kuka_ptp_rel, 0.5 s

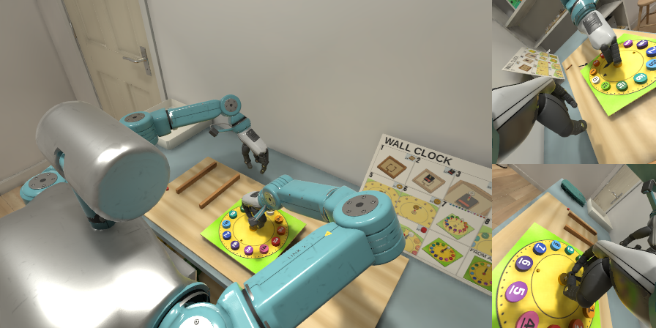R joints 118 24 -123 106 95 -25 6, 477 -8 69, 0 0 -100, 31 95 0, 3, tips 18 33 107, 18 57 108, 6 45 63. L joints 99 22 -84 54 116 -71 -58, 626 101 125, 0 0 -100, -8 100 0, 19, tips 15 -23 124, 15 -71 125, 6 -43 74. Torso joints 226. Base. Camera -8 -421 801, 58 52 -62, 64 -77 -4

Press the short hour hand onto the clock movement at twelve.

R: PTP_REL {A1 -1.35, A2 -0.45, A3 -0.89, A4 -0.46, A5 -2.25, A6 1.21, A7 1.22}
R: GRIP(0.2)
L: GRIP(18.7)
